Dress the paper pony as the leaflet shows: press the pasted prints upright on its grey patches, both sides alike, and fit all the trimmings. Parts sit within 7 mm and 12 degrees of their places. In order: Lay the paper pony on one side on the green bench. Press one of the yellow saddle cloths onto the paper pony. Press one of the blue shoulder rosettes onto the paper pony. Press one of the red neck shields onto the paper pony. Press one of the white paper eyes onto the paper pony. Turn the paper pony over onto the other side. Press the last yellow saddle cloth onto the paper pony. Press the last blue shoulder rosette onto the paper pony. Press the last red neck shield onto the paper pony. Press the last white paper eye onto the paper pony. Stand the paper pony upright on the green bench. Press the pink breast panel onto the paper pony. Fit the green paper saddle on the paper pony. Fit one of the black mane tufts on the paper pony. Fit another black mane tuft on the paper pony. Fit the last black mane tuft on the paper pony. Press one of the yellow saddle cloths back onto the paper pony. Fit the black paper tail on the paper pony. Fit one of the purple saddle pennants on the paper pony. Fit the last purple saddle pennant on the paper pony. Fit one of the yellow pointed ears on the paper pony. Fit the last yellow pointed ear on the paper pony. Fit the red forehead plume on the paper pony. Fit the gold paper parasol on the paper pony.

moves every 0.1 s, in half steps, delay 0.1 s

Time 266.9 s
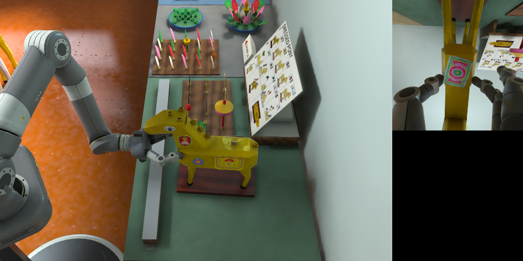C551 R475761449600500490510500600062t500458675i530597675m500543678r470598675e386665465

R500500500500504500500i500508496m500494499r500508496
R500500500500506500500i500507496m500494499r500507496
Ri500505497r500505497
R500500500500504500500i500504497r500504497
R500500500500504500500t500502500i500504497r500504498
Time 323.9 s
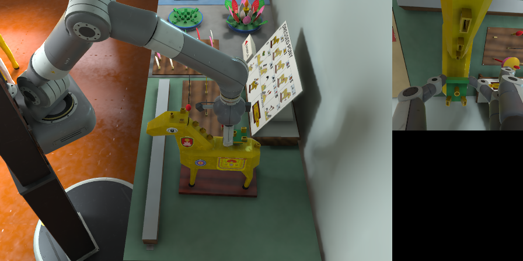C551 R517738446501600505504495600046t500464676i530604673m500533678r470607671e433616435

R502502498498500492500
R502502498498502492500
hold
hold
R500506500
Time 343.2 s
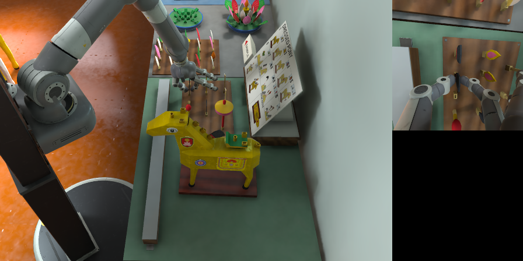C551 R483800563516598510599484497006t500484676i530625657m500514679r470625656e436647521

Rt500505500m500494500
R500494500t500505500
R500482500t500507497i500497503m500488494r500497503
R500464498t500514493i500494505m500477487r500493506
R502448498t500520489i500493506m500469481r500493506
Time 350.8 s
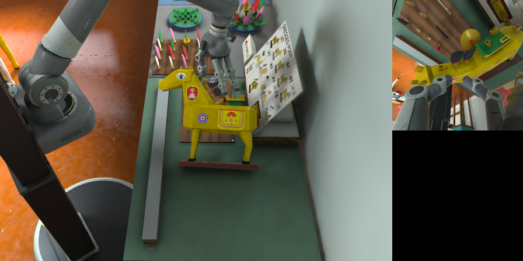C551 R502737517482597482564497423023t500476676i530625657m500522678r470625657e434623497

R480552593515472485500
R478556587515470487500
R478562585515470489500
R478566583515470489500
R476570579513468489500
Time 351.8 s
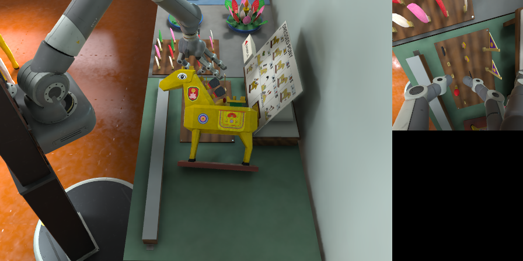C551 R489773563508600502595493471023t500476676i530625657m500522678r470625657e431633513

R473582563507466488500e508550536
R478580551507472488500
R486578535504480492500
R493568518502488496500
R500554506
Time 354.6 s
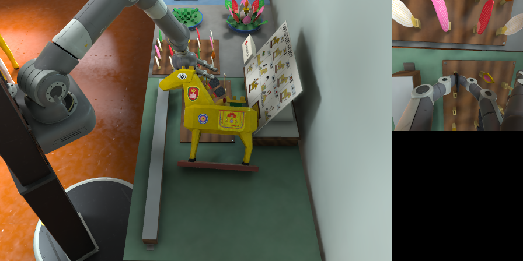C551 R483799577516598510599485496000t500486676i530625657m500509678r470625657e434652526

R500446498t500519490i500493506m500470482r500493506
R505436478498508504500t500520491i500492506r500492506
R512432449494520510500t500519491i500492506r500492506
R519432427489526514500i500492506r500492506
R522434417489528516500i500492505r500492505
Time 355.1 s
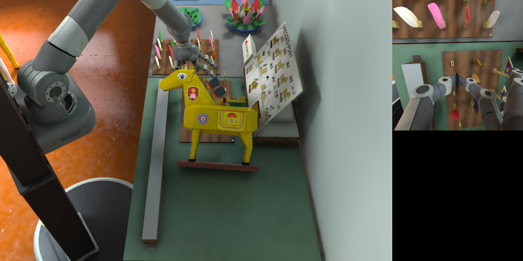C551 R485783570512599506599488487000t500488675i530613666m500507677r470613666e432641520

R522434415489530516500i500492505r500492505
R524434413487530515500i500492505r500493504
R524434415485530515500i500492504r500493504
R526434417485530515500
R526436415485530517500i500496502r500495502
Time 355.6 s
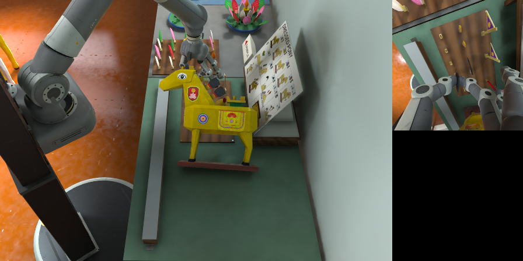C551 R491765546499600494592498461000t500488675i530601674m500507677r470602673e433630508

R526438413485530517500i500495502
R526438413485530517500m500471483r500497501e516492465
R526436411485532515500r500497501
R526438409485532515500
R526440409485530517500
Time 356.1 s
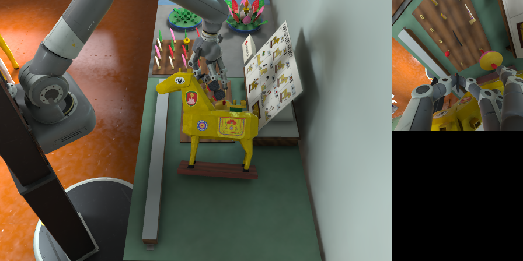C551 R497747523482597485577504436000t500488675i530595676m500507677r470596676e435626499

R524444409485530517500
R522446407483530517500
R520446407483530517500
R518450405485532517500
R519454401485532517500
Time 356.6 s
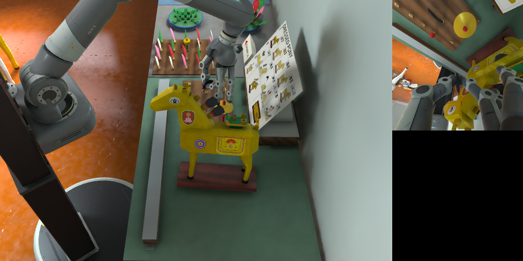C551 R503732498463591480555504416000t500488675i530595676m500507677r470595676e441627492

R517456399483530519500
R513460398483530519500
R509464396483532517500
R505470392485532517500
R503474392485532517500
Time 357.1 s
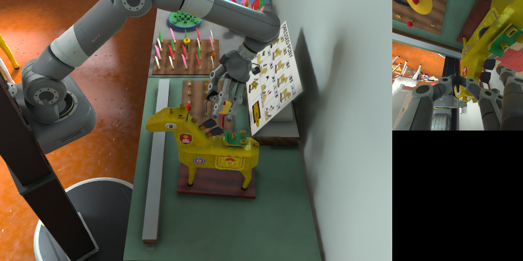C551 R506720470444581482527497404000t500488675i530595676m500507677r470595676e450633483

R501480400485528515500
R496486412487524513500
R489496433491518512500
R482508459494512508500
R481512483
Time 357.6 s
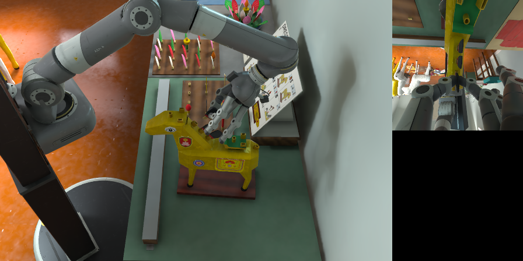C551 R505716448432572488506490401000t500488675i530595676m500507677r470595676e458640472

R488506495
R498502500500500500500
hold
R500500498
hold
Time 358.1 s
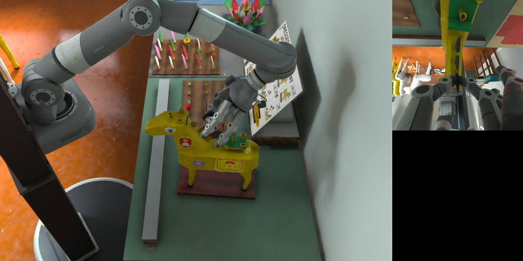C551 R503718446431571489505489401000t500488675i530595676m500507677r470595676e458640471

hold
R498500500
hold
R498498500
hold
hold
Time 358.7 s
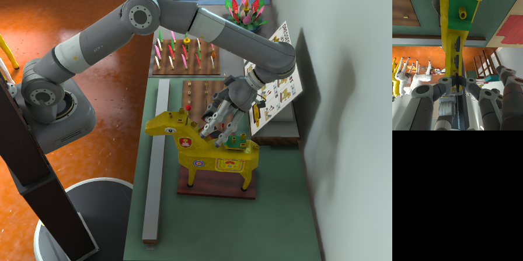C551 R503717446431571489505489401000t500488675i530595676m500507677r470595676e457639471

R498500498500504500500
R498500498502506502500
R498500496502508502500
R496500496502508500500
R492504500
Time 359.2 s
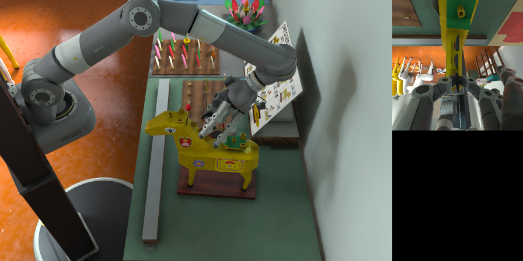C551 R502717446430571492501489401000t500488675i530595676m500507677r470595676e458640470

R490506502
R490508502
R488510501
R488510501
R488508501
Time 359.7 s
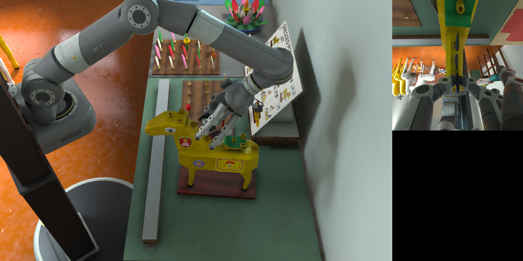C551 R500719446430571494499490400000t500488675i530595676m500507677r470595676e457638470

R490510502
R490510502
hold
hold
hold
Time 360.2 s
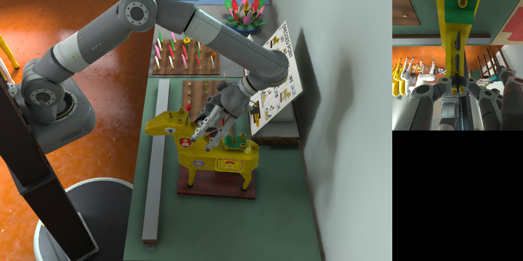C551 R497721446430571494499490401000t500488675i530595676m500507677r470595676e456637471

hold
hold
hold
Rt500510496m500485493
Rt500501500m500499500
Rt500498500m500501500
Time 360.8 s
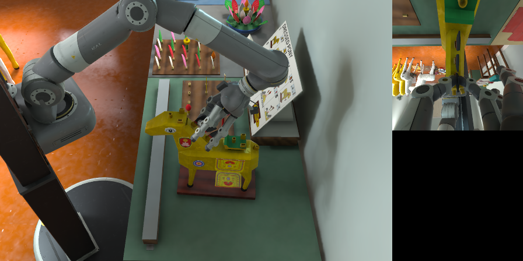C551 R497721446430571494499490401000t500488675i530595676m500507677r470595676e456637471

Rt500497500m500502500
R498500500t500496499m500503499
Rt500492500i500509496m500510500r500509496
Rt500490500i500517491m500512500r500517491
Rt500493501i500517490r500517490
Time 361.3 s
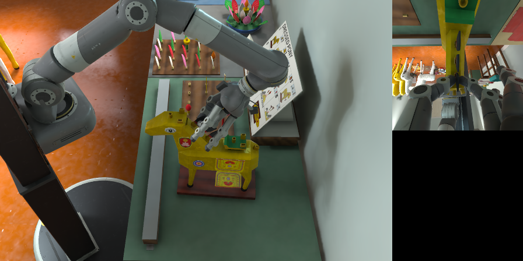C551 R497721446430571494499490400006t500483675i530596676m500513678r470596676e456637471

Ri500516489r500516489
Ri500514489r500514490
R512490499i500511492r500511492
R532474495i500507494r500507495
R544464510500498496500
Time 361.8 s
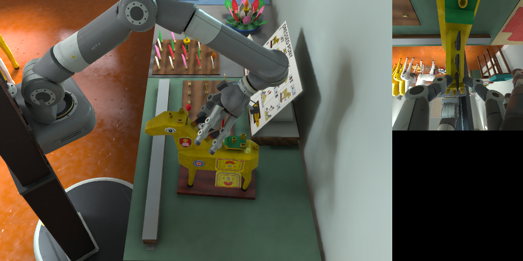C551 R498720446430571494499490401023t500476676i530621660m500522678r470622659e456637471

R544460538501490486500r500501499
R539460570501484478500
R532464590503478474500i500503497r500502498
R532476598503474474500i500503497
R533484602505472476500i500506495
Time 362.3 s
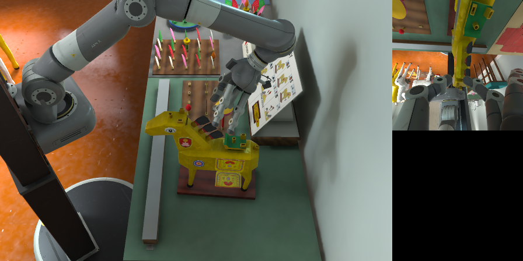C551 R509711459442580487509491401023t500476676i530619662m500522678r470623659e453635476

R533492602505468480500
R532502598505466482500i500507493
R528512595505466486500i500503497r500503497
R524522591504464490500i500502498
R520534585504464492500i500503498
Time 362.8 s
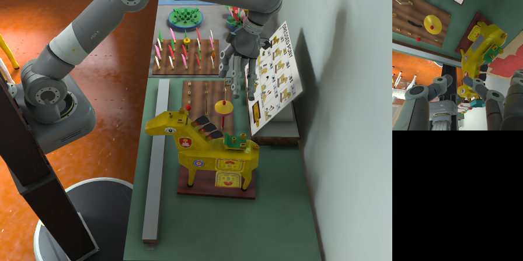C551 R518710486462590477537491407023t500476676i530622659m500522678r470623659e448632489

R514544579506464494500i500504496
R509550572506464494500i500502498e495508524
R505558566506464494500
R499566560508462494500
R496574554510462494500
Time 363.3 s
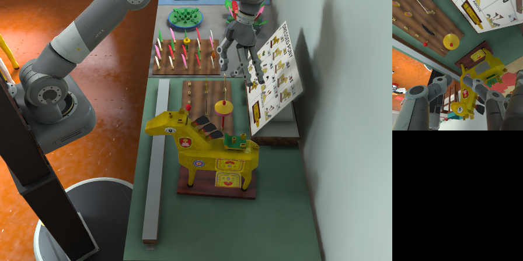C551 R522722507476592470566493425023t500476676i530625657m500522678r470622659e447637497

R490578550510464494500
R484582545512466493500
R480588541512466493500
R474592535514466491500
R473596529516466491500
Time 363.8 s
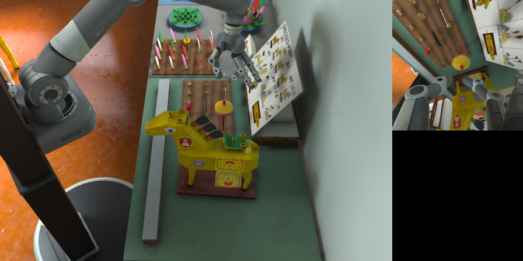C551 R519744521491596473587495452023t500476676i530625657m500522678r470622659e444637502

R469596527517466489500
R463600522519468487500
R459600520521470487500
R459600514521472487500
R459600510523472487500
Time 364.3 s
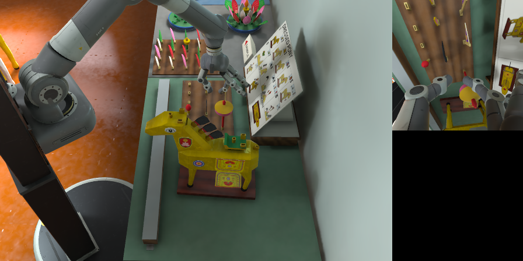C551 R510771529506599488598491480023t500476676i530625657m500522678r470622659e443636502

R462596508521476489500
R472586503514484493500
R482570499510492494500
R492554498
R498532496502498498500
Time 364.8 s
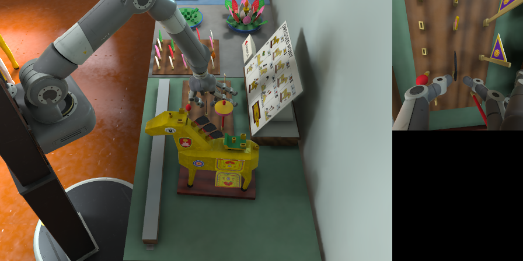C551 R503795533515599504599485497023t500476676i530625657m500522678r470622659e449643501

R498514496
R500502498500500500500
R500500498
hold
hold
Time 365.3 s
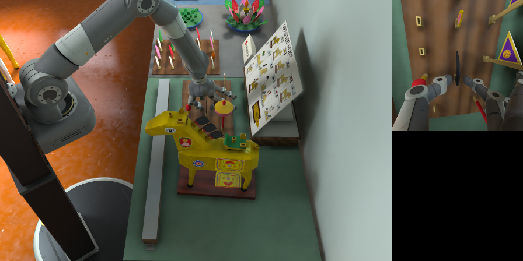C551 R502800532516599505599484497023t500476676i530625657m500522678r470622659e450645502

hold
R502500500
hold
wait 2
R500474500
R500450500
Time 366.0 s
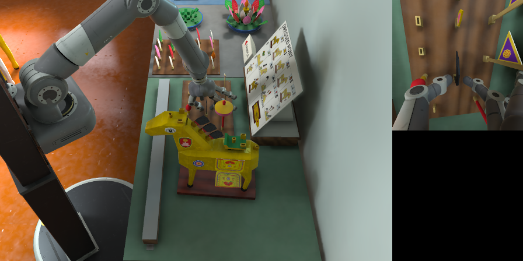C551 R502799532516599505599484497023t500476676i530625657m500522678r470622659e450646502

R500436500
R498440500e483458475
R500448500e487466475
R500462500e489476485
R500480500e492488494
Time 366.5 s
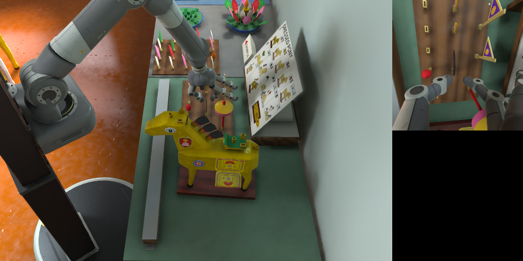C551 R502784532516599505599484497023t500476676i530625657m500522678r470622659e446635497

hold
hold
hold
Rt500507500i500494505m500494500r500501499
Ri500489509r500493506
Ri500489509m500493500r500489509
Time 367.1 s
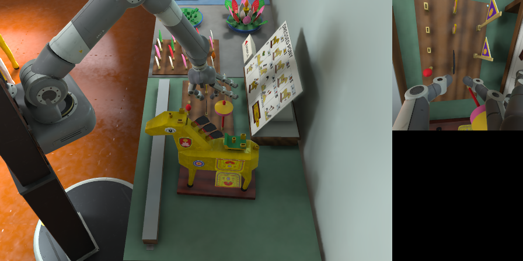C551 R503782532516599505599484497021t500477676i530624658m500521678r470622659e445633496

Ri500488508r500489508
Ri500488508m500498500r500488508
Rt500501500i500488507r500488508
Ri500488507r500488507
Ri500487506r500487507
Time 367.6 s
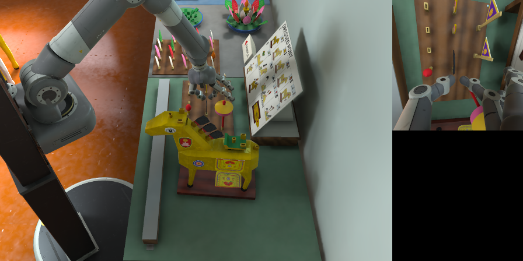C551 R503782532516599505599484497009t500483676i530605671m500515678r470606672e445633496

Ri500487506r500487507
Ri500487505r500487506
Ri500487505r500487505
Ri500487504r500487505
R500494500i500487504r500486504
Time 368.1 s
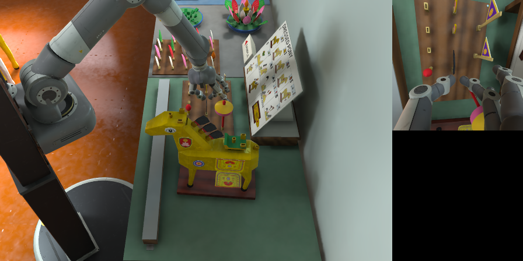C551 R503782532516599505599484497008t500483676i530586680m500515678r470583683e445633496

R502472494502498496500i500486503r500486504
R507444488504496492500i500486503r500486503
R511418480505492488500i500486502r500486503
R513404477505490486500i500486502r500488502
R513400471505488488500i500486501r500490501
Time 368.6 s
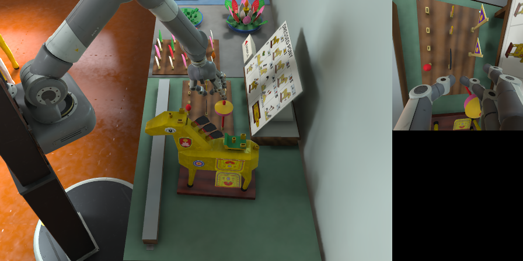C551 R504771530521597508598479500008t500483676i530565685m500515678r470562689e439625491

R514402463505488488500i500486501r500494500
R516406457505486488500i500486500r500495500
R516408451503484488500i500486500r500495500
R519412443503484488500i500486499r500494500
R519416437503482488500i500486499r500494500e453464432
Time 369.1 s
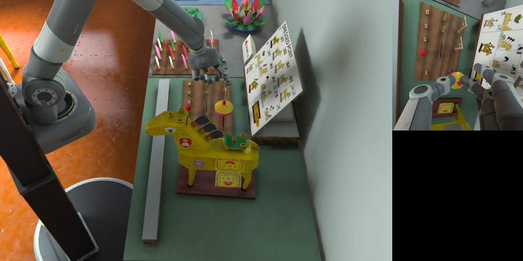C551 R508744519532593516593466512008t500483676i530544686m500515678r470551690e426609473

R519424431502480490500i500487498r500495500e455470442
R519432429502478490500i500487498r500496500e456478452
R519442425502478490500i500490498r500496499e462484458
R522448419500478492500i500493498e470488465
R522454417500476492500i500495498r500497499e478492463
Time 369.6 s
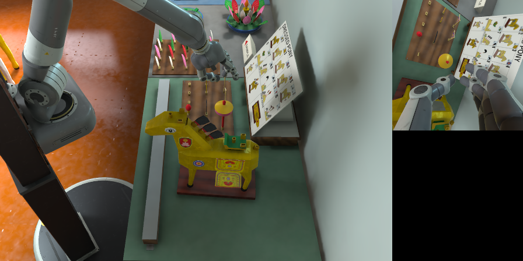C551 R514724501538589525585456528008t500483676i530524684m500515678r470543690e413602458

R520462413498474492500i500496498r500495499
R520470407498474492500i500497498r500495499
R521476401498472492500t500501500i500497498r500495499
R521486397498470492500i500497498r500495499
R521492395496470492500i500497498r500495499
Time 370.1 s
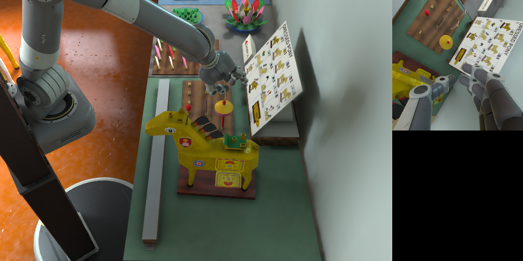C551 R519714476538586533572450548008t500484676i530518680m500515678r470536688e410601447

R521502395496472494500t500500499r500496499
R519512395496472494500t500499500r500496499
R517522395496470494500r500497499
R515528397496472494500r500497499
R514538403496472492500r500497498
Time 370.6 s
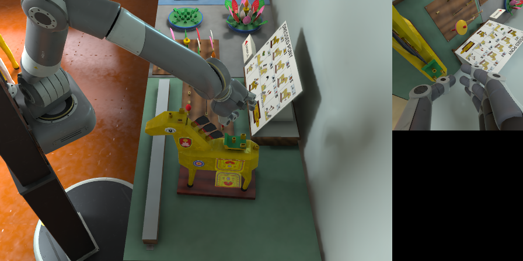C551 R525715447533585540553448567008t500483676i530515679m500515678r470530687e416607430

R514546407496472492500r500497498
R512556410498474494500r500497498
R508564414498476494500r500496498
R505574424498478492500r500495498
R503582434500478492500r500495498
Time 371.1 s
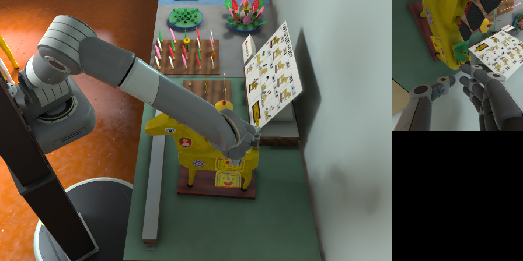C551 R528729422527584547530446579008t500483676i530515679m500515678r470525684e425623411

R500590446502480492500r500496498
R496598458504484492500r500496498e511584432
R493602474506486490500r500497498
R488604489508490490500r500497498
R486604507510494492500r500497498
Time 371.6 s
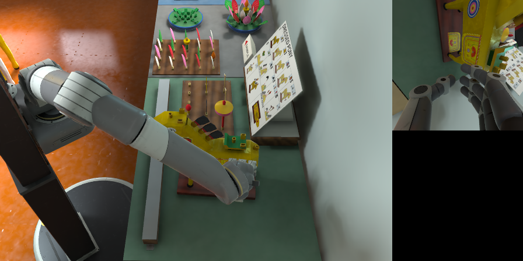C551 R528754408524580555511442580008t500483676i530515679m500515678r470518681e431645393

R485602521512496493500r500497498
R483598531512498493500
R480594541514500493500
R480584547514504493500
R482570545514504495500
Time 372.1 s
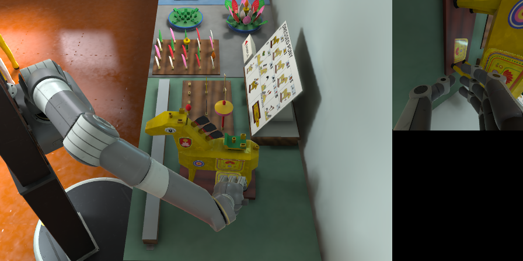C551 R523782415527571565503432573008t500483676i530515679m500515678r470514678e431668382

R484554539512504497500
R489538530508504498500
R493524518504502498500
hold
hold
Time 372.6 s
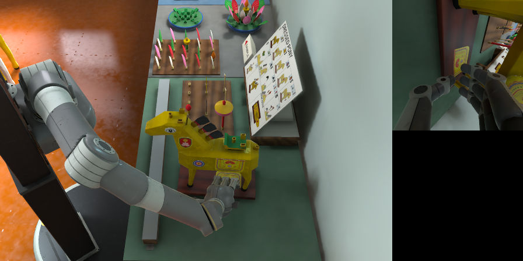C551 R520795424531563571503425566008t500483676i530515679m500515678r470514678e429681378

R500498500
hold
hold
R501506514502500500500
R503514528504500500500
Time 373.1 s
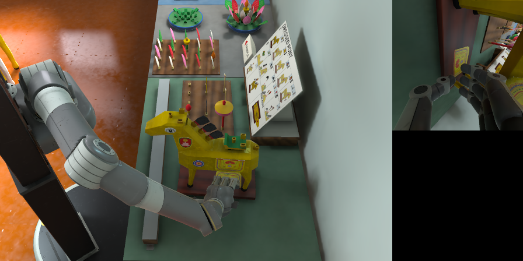C551 R520795424531563571503425566008t500483676i530515679m500515678r470514678e429681378

R502518536504500498500
R502516536504500498500
R503512532504500500500
R503510530
R503510524
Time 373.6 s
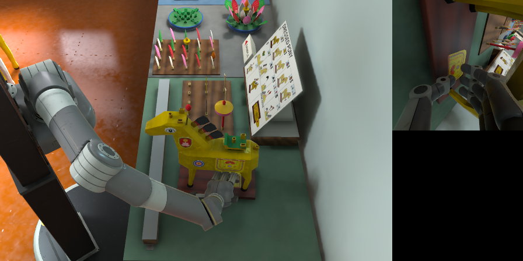C551 R521800434531560573503422563008t500483676i530515679m500515678r470514678e431686378

R501508516
R502504508
Rr500501500
hold
Rr500502500
Rr500503501
hold
Rr500504501
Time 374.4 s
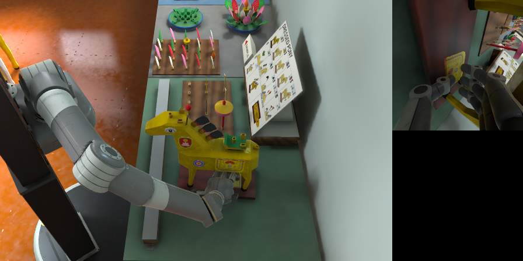C551 R521801437531560574503422562008t500483676i530515679m500515678r470515678e432688379

R500500500
hold
Rr500502500
Rr500500499
Rr500499499
Rr500499499
Rr500499500
R500502500r500500501
Rr500501502
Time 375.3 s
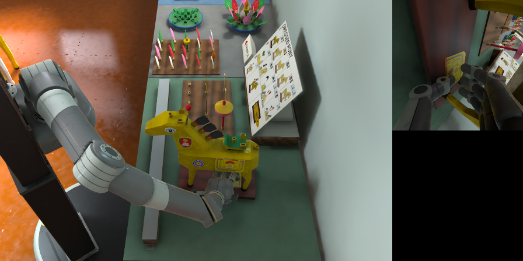C551 R521801437531560574503422562008t500483676i530515679m500515678r470514677e432688379

hold
Rr500501500
Rt500499501r500500499
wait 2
Rt500498501
R498502498
R496502494t500497501
R497500488
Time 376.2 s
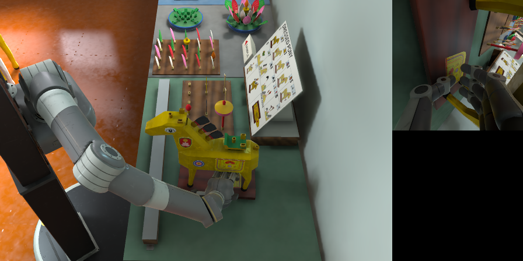C551 R521801436531560573503422563007t500484676i530515679m500515678r470515678e432688379

R497500486t500495500
R497502486
R497502486
R496500490
Rt500497502
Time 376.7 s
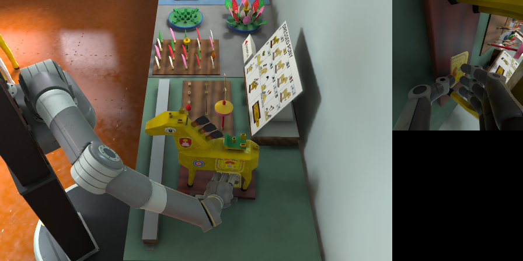C551 R520801433531560574503422563009t500483675i530515679m500515678r470515678e431688378

Rt500498502
Rt500500503
Rt500501502
R500494492502500500500t500501502
R503480478504502504500t500500501
R501476472506506510500t500500499
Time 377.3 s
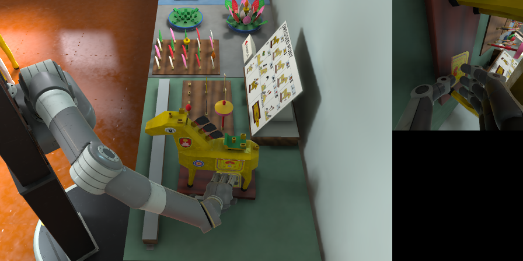C551 R520801432531560574503422562008t500483677i530515679m500515678r470515678e430688378

R499484482511512519500
R498492494515516527500
R498494496515516529500t500500499
R498492496517516529500
R496492494517518529500
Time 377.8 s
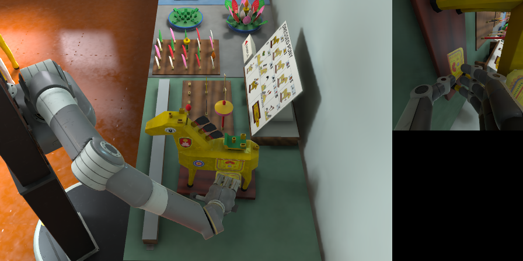C551 R520797427528558576525419553008t500484676i530515679m500515678r470515678e432685379

R498492494517518529500
R498494494517516529500
R498494494515516529500
R496494496515516529500
R496492496517518527500
